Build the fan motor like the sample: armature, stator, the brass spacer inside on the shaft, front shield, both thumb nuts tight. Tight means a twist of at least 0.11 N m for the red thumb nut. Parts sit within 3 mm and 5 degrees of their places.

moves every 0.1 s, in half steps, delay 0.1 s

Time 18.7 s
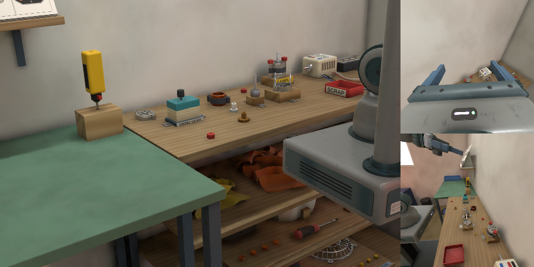C520 R563496612497530595600492506110e628477496

hold
R498504501499500498500
R491522505493498497500
R482550509484494493500e480492517
R469582511472492489500e467486527
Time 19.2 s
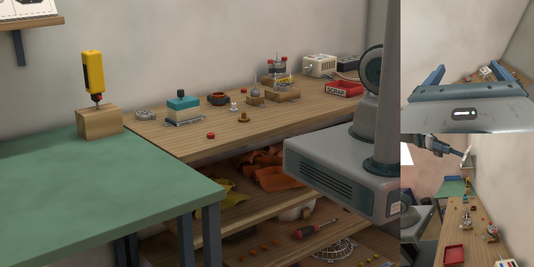C520 R561502613496536593599490508110e627476497

R460612510463488485500e454482539
R454636509456486482500e444482550
R453650503453484484500e437484559
R452656494450482486500e434486565
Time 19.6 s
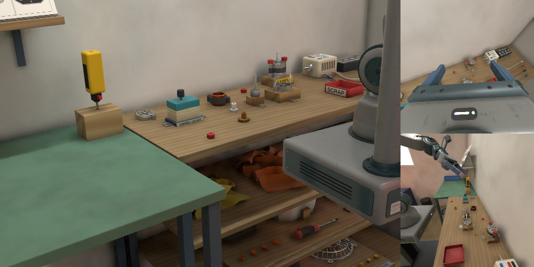C520 R551530615493563577596483522110e615472508

R455656487450482490500e432490569
R459650482453482495500
R463636478457484498500
R471618478463488501500
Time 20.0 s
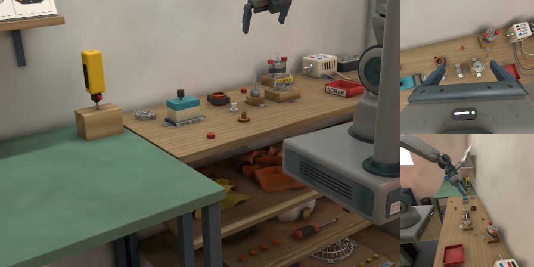C520 R542562611489586549591489540110e600471523

R475598482469492502500
R483578487476494503500
R489556490483496503500
R493532492
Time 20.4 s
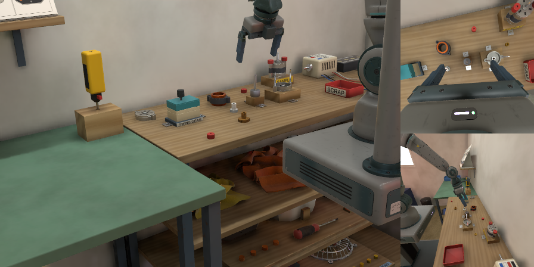C520 R538580608485593532589499545110e591473534

R498512497497500502500
R499502498
R500500500500500500500
hold
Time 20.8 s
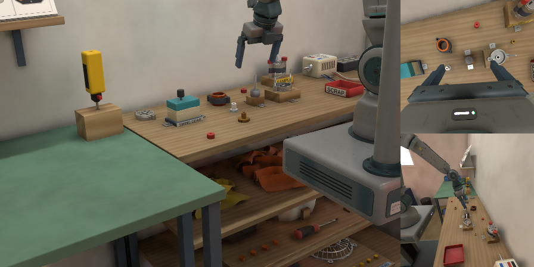C520 R537582608484594531589500545110e590474535

R500500500500500500460
R500516507500500500460
R499536514500500500460
R499550517500500500464
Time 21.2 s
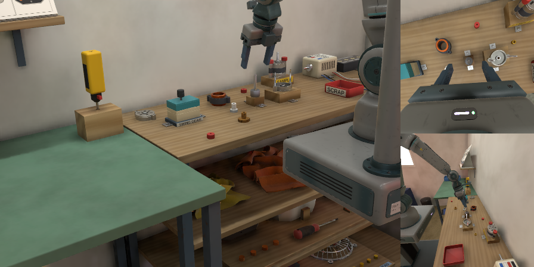C520 R537585609484594531589500545062e588475538

R500554512
R500554504
R501552502e481514535
R500534500
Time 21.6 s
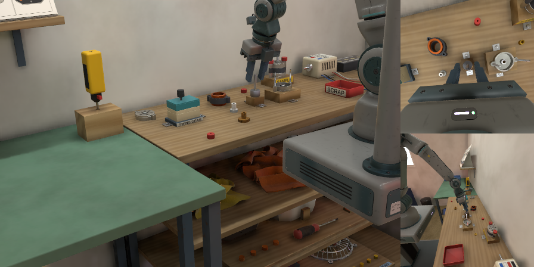C520 R537597611484594531589500545034e583478545

R500514500
R499502498
hold
hold
hold
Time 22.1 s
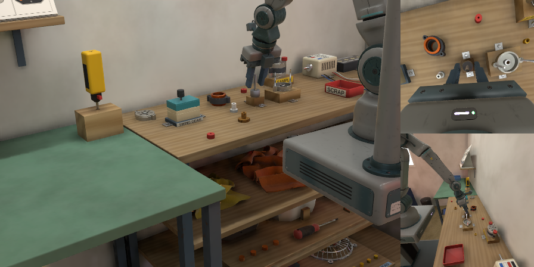C520 R537599611484594531589500545034e582478547

R500500500500500500466
hold
hold
hold
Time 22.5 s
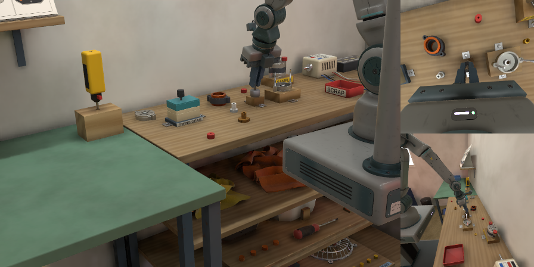C520 R537599611484594531589500545007e582478547

R500494500
R500478500
R500458500
R500440500
R501428502
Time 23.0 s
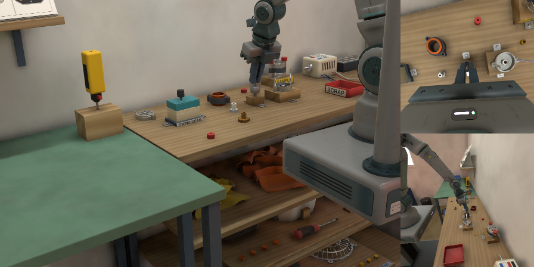C520 R537593611484594531589500545007e586476542

R505412504
R518408510500506500500
R545422524500514500500
R568446539500520500500
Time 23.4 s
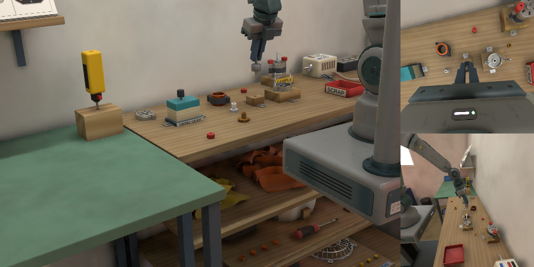C520 R540574613485594532591500542007e594473534

R583474549500524500500
R581500545500524500500
R562524533499518498500
R540540520499512498500
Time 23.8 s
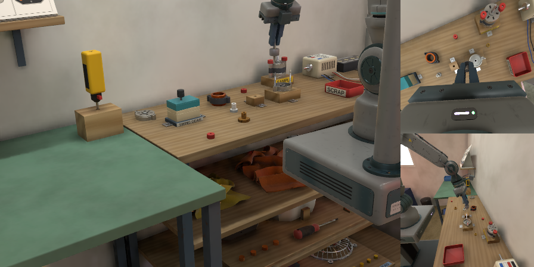C520 R557571622490594533596501527007e597473534

R518550510
R504550502
R500542500
R500532500
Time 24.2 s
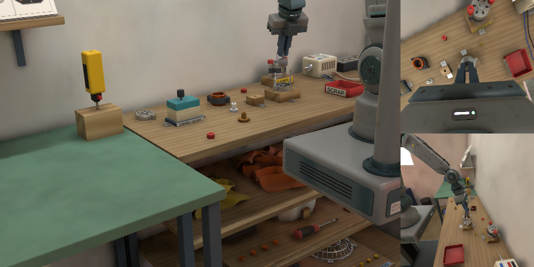C520 R560581624492594533597500523007e594474540

R502524499
R501516497
R500506500
hold
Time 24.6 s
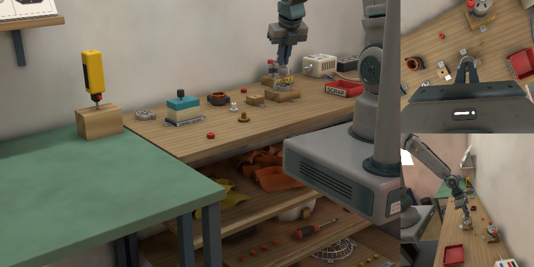C520 R560586623492594533597500523007e593475542

hold
hold
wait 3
R500506500
R500514500
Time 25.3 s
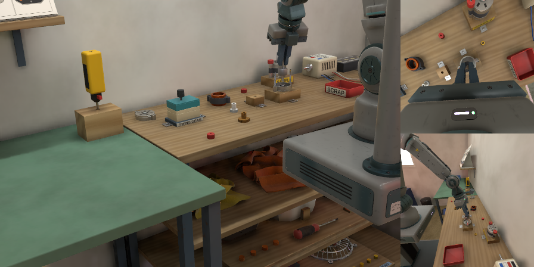C520 R560586624492594533597500523007e593475543

R500518500
R500518500
R502522499
R500526500
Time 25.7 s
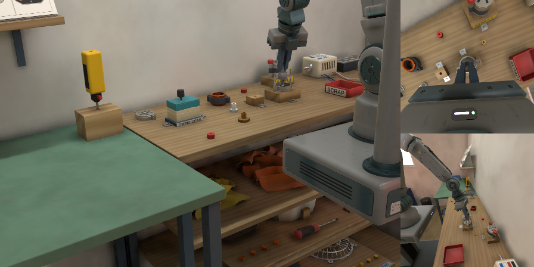C520 R560591624492594533597500523007e591476545

R499522498
R499514498
R500506500
R500502500
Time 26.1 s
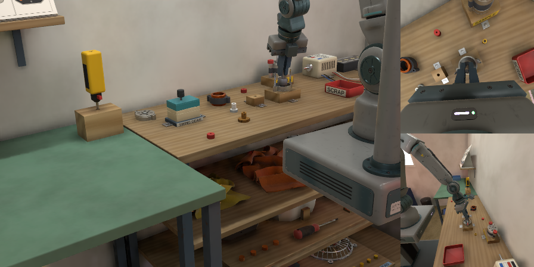C520 R560594624492594533597500523007e590477547

hold
hold
R500502500500500500511
hold
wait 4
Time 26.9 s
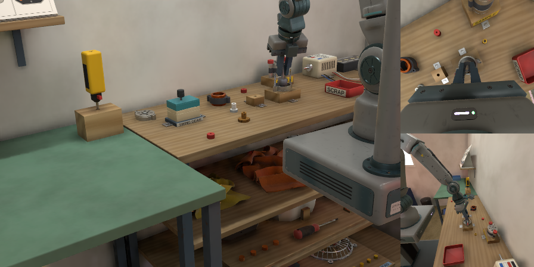C520 R560595624492594533597500523018e590477548

R500488500
R500468500
R497442499500502500500
R493418500500504500500
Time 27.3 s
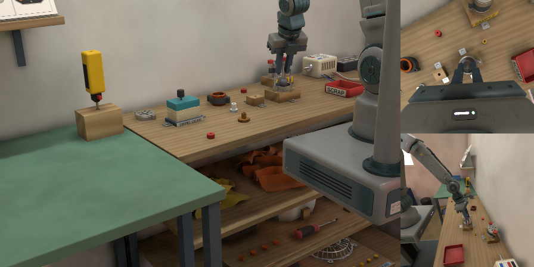C520 R560590624492594533597500523018e592475543

R471428494500510500540
R435466488502524499540
R408504487502534499540
R400524485502536499540
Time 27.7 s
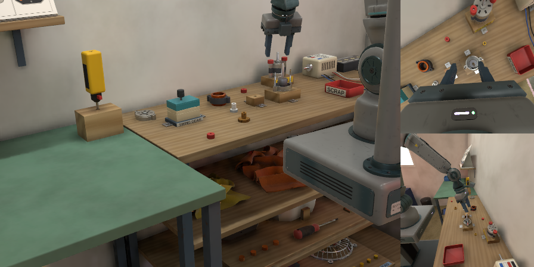C520 R550578622497594535599500511058e589475540

R404528483503536501538e425522522
R404530483503536501500
R401532482503536501500
R405536485503536501500
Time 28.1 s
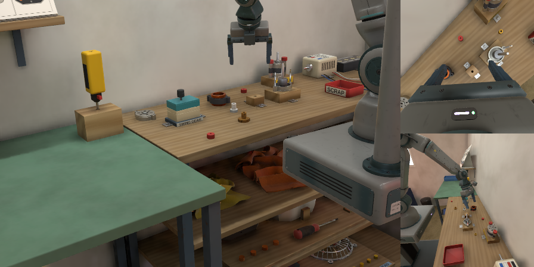C520 R529585619506593536599499484101e572481545

R414544484500532500500
R428558485500526500500
R450560490501518502500
R476552496
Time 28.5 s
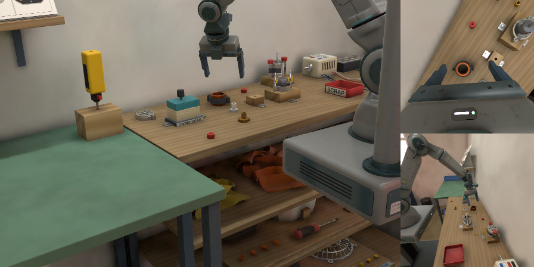C520 R511596616514593534593499462101e556490549

R496532500500502500500
R502514499
hold
hold
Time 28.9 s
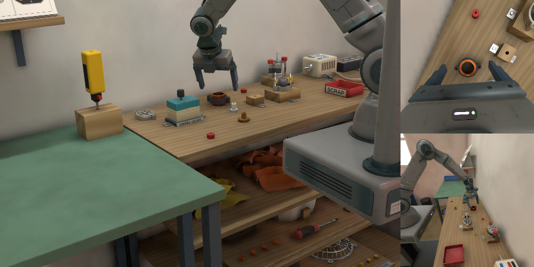C520 R510602615515593534592499460101e553493550

hold
R501500502
hold
hold
hold
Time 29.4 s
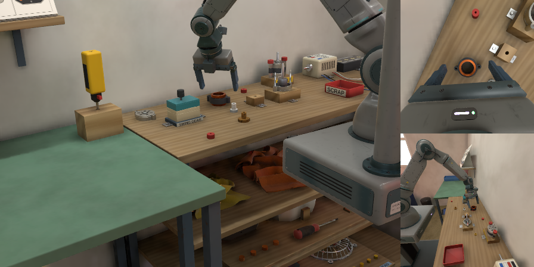C520 R510601616515593534592500460101e553493550

R499516498
R499532498
R499540498
R500536500
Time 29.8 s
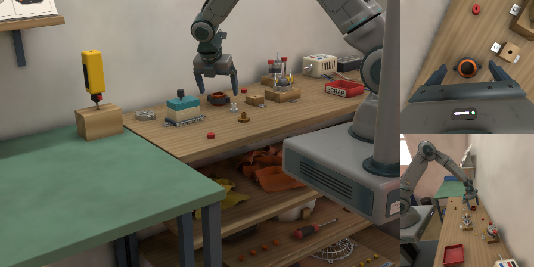C520 R510607615515593534592500460101e551495551

R500524500
R500510500
R500502500
hold
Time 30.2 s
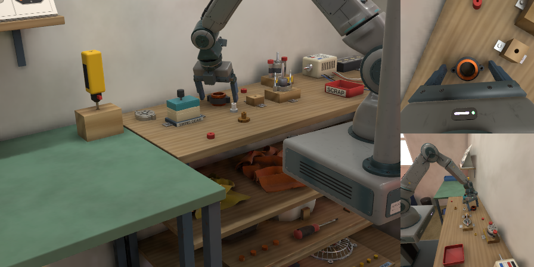C520 R510610615515593534592500460101e549496552

R500500500
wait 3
R500500500500500500460
R500500500500500500460
R500500500500500500460
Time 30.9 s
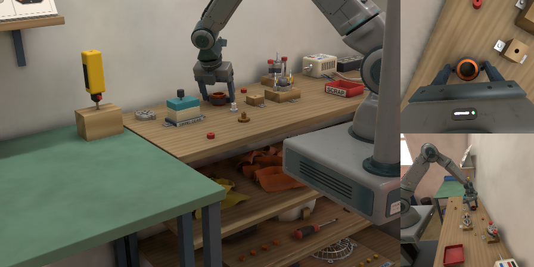C520 R510610615515593534592500460077e549496552

R500500500501500502490
R500490500501500502490
R500474500500500500490
R500448500
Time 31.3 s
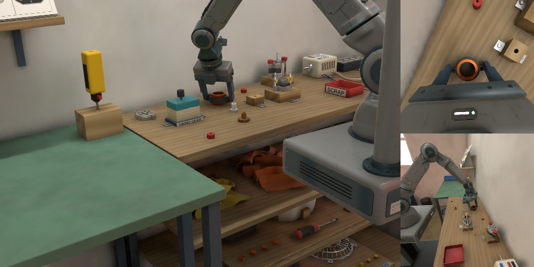C520 R510608615515593534592500460077e550495551

R500420500
R505404501500498500500
R514400503500494500500e547462474
R529408506500484500500
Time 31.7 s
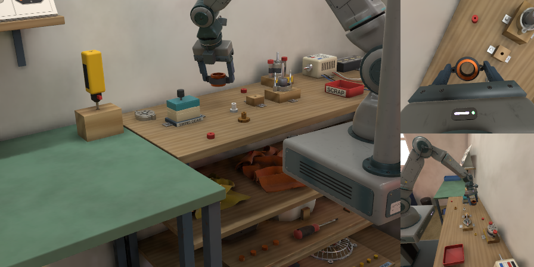C520 R511589616514593534593500462077e559488547

R550420510500470500500
R572440515500460500500
R585464517500452500500
R592484517500448500500
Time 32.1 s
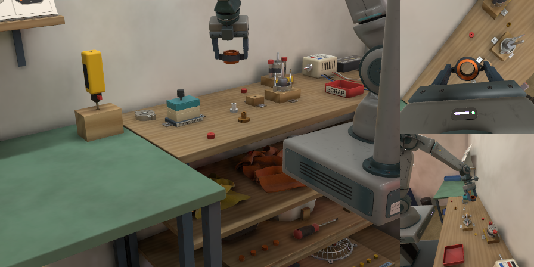C520 R525577618504593537599500490077e577479542

R595494518500446500500
R594496516500448500500
R591498516500448500500
R575500513500456500500
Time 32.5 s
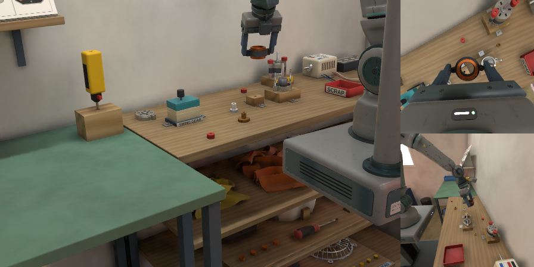C520 R545576621489593536596500529077e592474538

R546500507500472500500e533496501
R521500504499486498500e529498510
R515500502499490498500e529500513
R515504502500492500500e533502515
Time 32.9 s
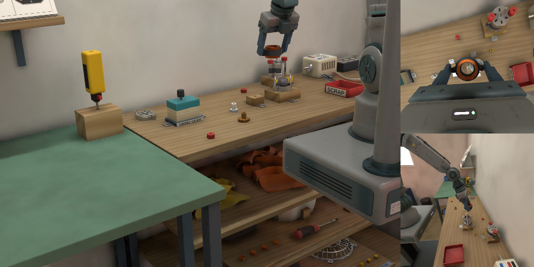C520 R552576623484593533590500543077e598474540

R515504502500492500500e536502518
R515498502500492500500e541504515
R515496502501490502500e542504512
R515498502501490502500e538504512
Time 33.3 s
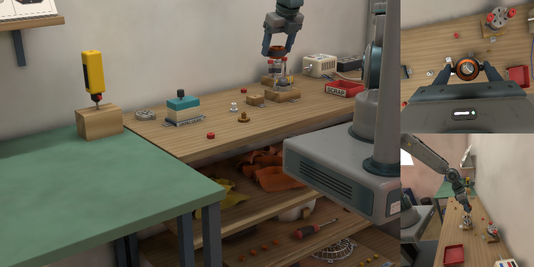C520 R556577623482593532587500549077e607474543

R515498502500492500500e536504513
R515504502500492500500e535508516
R515522502501492502500e534512526
R511538503501492502500e530516535
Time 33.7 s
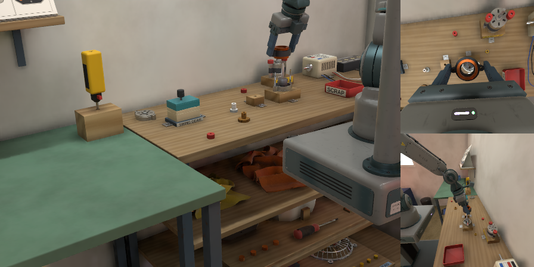C520 R559579624480593531584500554077e615476547

R505538501500496500500e521514534
R502528499e513512530
R501522497e508510521
R501516497e505508516
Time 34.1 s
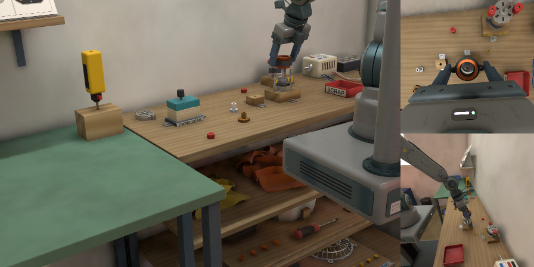C520 R560587624479593531583500556077e618479553

R500508500e501504506
R500500500
hold
hold
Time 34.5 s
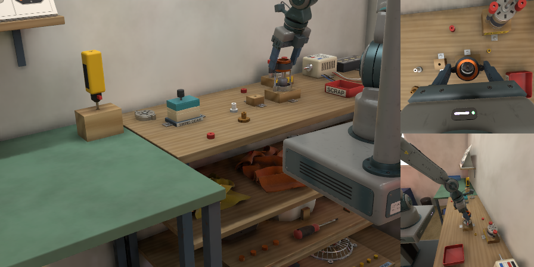C520 R560588624479593531583500556077e619479554

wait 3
R500506500
R498514501e504506514
R498518501e507508519
R500518500e503508517
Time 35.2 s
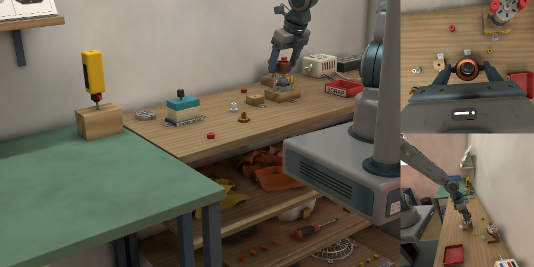C520 R560590624479593531583500556077e619480557

R502524499
R499534498
R500536500
R500532500
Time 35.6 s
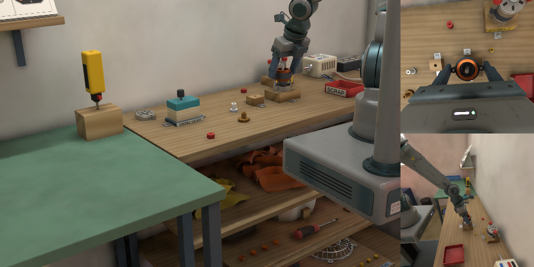C520 R560597624479593531583500556077e617482561

R501524497
R502516499
R500506500
hold
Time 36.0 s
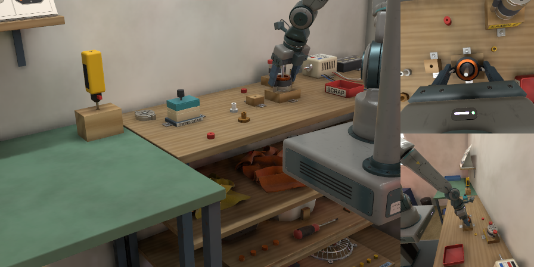C520 R560601624479593531583500556077e615483563

hold
R500502500500500500511
hold
hold
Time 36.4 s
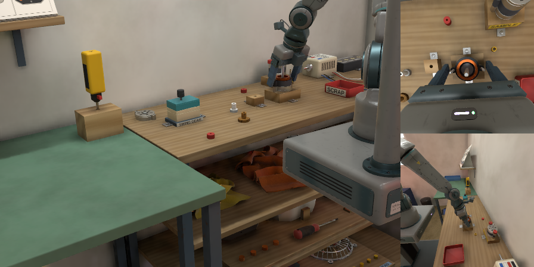C520 R560601624480593531583499556088e615483563

hold
R500490500
R500470500
R502446499
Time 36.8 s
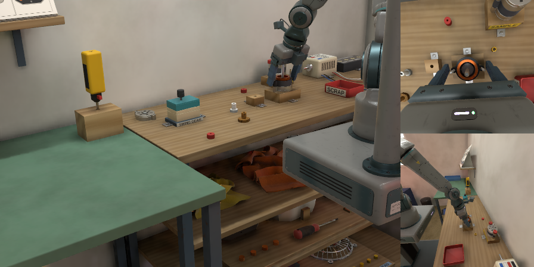C520 R560599624480593531583500556088e616482562

R502422499
R504414507497504499460e537488461
R509420515492514498460
R516452530485526498460
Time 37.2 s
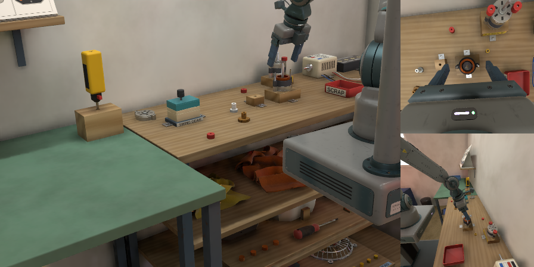C520 R561581625482594530586500551058e623480554

R520494542478536494476
R526528547473542493500
R528542551473546493500
R527552549474546492500
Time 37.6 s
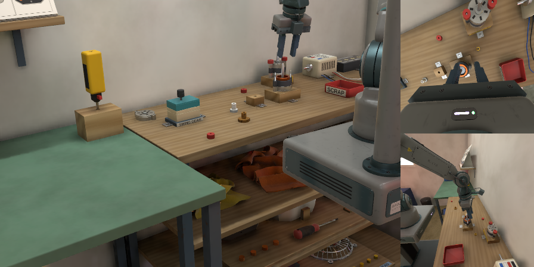C520 R566585635492598516597504523034e622486567

R525564546476544491500
R522576536480536493500
R515582526486524497500
R508574514493514497500
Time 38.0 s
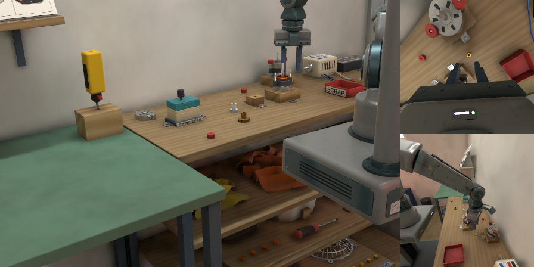C520 R571600643499600501600501496034e620498583

R501556506
R500532500
hold
R500502500
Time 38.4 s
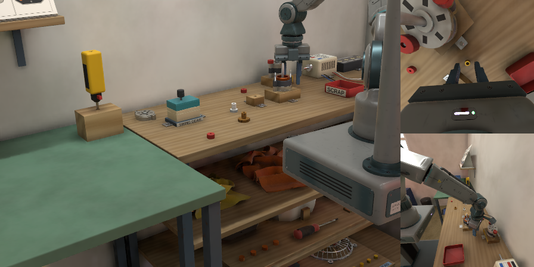C520 R571609644500600500600500493034e619502587

hold
hold
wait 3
R502512499
R502524499
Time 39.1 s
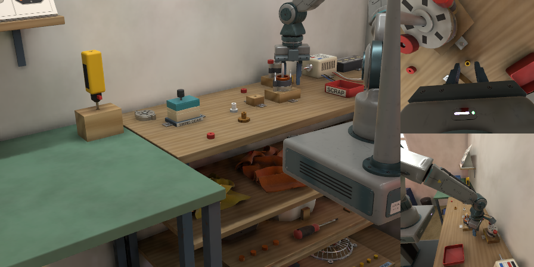C520 R571610644500600500600500494034e618502588

R502520499
R500510500
hold
hold
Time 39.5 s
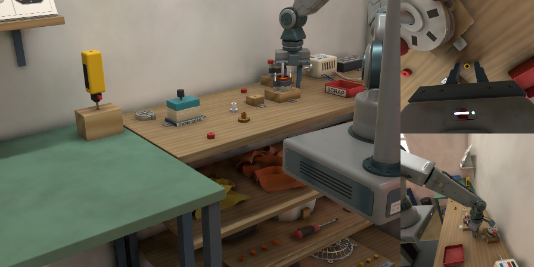C520 R572613644500600500600500494034e618503589

hold
R500500500500500500466
hold
hold
hold
